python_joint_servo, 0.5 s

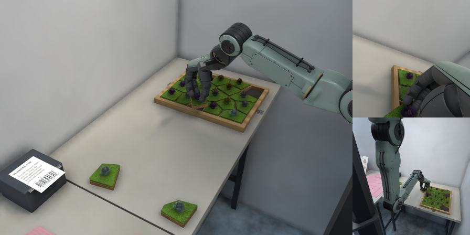R joints -29 -11 116 -14 -71 23, 459 183 100, -1 1 -100, 99 12 0, 25, tips 20 34 149, 31 78 150, 8 78 150, -14 51 69. Torso joints 771. Base. Camera -337 622 671, 73 -33 -59, -40 -92 2
arm.servo_j([-0.515, -0.190, 2.023, -0.240, -1.237, 0.404])
arm.gripper.move(0.025)
arm.move_thumb(0.020, 0.034, 0.149)
arm.move_index(0.031, 0.078, 0.150)
arm.move_middle(0.008, 0.078, 0.150)
arm.move_ring(-0.014, 0.051, 0.069)
torso.move(0.771)
base.move(0.000, 0.000, 0.000)

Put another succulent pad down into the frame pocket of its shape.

arm.servo_j([-0.619, -0.025, 1.856, -0.600, -1.568, 1.121])
arm.gripper.move(0.011)
arm.move_thumb(0.020, 0.040, 0.147)
arm.move_index(0.031, 0.074, 0.149)
arm.move_middle(0.008, 0.076, 0.149)
